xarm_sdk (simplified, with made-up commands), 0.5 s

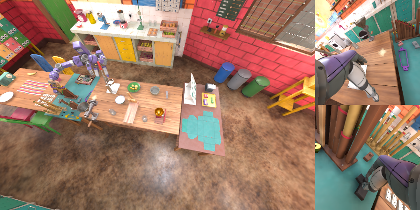R 537 -637 796, 0 0 -100, 97 -22 0, 10, tips 15 29 124, 15 64 126, 7 44 74, -10 40 66. L 580 49 1094, 0 0 -100, -100 0 0, 96, tips 15 12 123, 21 -106 124, 4 -106 125, -13 -107 122. Base. Camera 2065 618 2298, -44 15 -89, 34 94 -1
right.set_servo_cartesian([537.4, -636.8, 795.7, 180.0, 0.2, 77.1])
right.set_gripper_position(85)
right.move_thumb(14.9, 29.4, 124.2)
right.move_index(15.1, 64.2, 125.7)
right.move_middle(6.6, 43.8, 74.0)
right.move_ring(-10.0, 40.0, 66.0)
left.set_servo_cartesian([579.6, 48.9, 1094.1, 180.0, -0.1, -90.0])
left.set_gripper_position(850)
left.move_thumb(15.1, 12.0, 123.1)
left.move_index(21.1, -105.7, 124.2)
left.move_middle(4.0, -106.2, 125.3)
left.move_ring(-12.5, -106.9, 121.5)
base.move(0.0, 0.0, 0.0)

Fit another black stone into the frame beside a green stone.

right.set_servo_cartesian([537.4, -636.8, 795.8, 180.0, 0.2, 77.1])
right.set_gripper_position(4)
right.move_thumb(15.0, 35.0, 124.2)
right.move_index(16.1, 54.9, 125.8)
right.move_middle(6.6, 43.7, 73.6)
right.move_ring(-10.0, 39.9, 66.1)
left.set_servo_cartesian([579.4, 48.8, 1094.2, 179.9, -0.1, -90.0])
base.move(-0.2, 0.1, 0.0)
